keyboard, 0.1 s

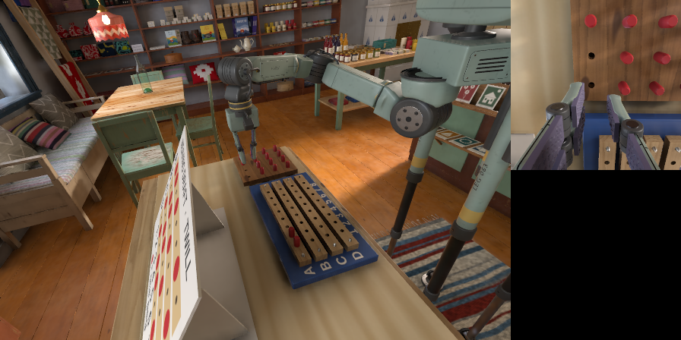R -64 365 660, 0 100 -1, 96 0 27, 23. Base. Camera 472, -6 54 84, 99 11 0

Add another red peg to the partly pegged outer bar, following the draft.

> a7 f5 w19
